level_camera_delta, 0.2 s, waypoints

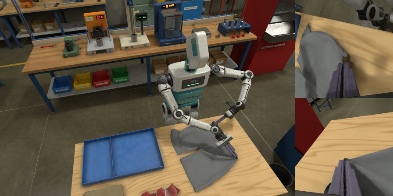R 628 1340 685, 60 55 -58, -80 44 -42, 3. L 559 1337 992, -69 70 -18, 50 65 57, 4. Base. Camera 1386, -3 70 71, 100 4 0

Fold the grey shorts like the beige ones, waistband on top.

R508502502500500498497 L509502503500500500499 B500500500
